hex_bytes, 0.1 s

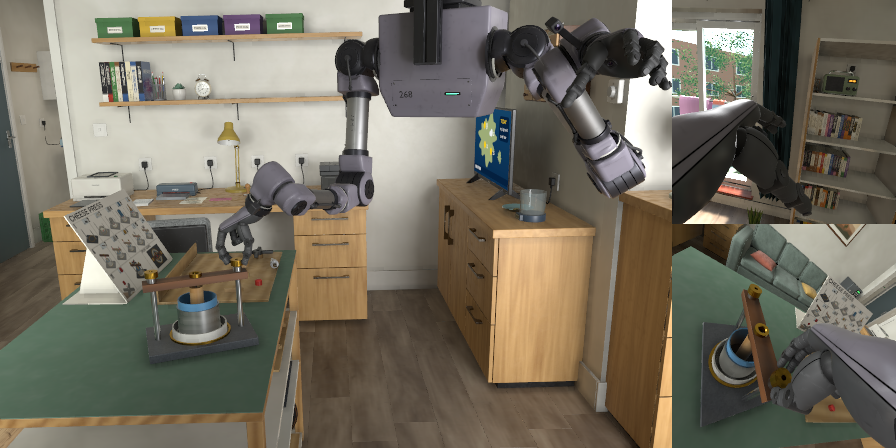R -251 409 1318, 0 100 1, -93 0 36, 30, tips 14 27 124, 23 71 125, 5 72 125, -12 43 56, -28 39 51. L 369 9 813, -52 59 -62, -45 42 79, 96, tips 15 12 123, 26 -105 124, 5 -106 125, -16 -106 122, -40 -102 103. Base. Camera 607, -1 24 97, 100 2 0

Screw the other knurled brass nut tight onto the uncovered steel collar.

7FB7F78067F5807562ACC8008008008037ED800800800800800800800800800800800800800800800800000800800800800800800800800800800800800800800800800800800
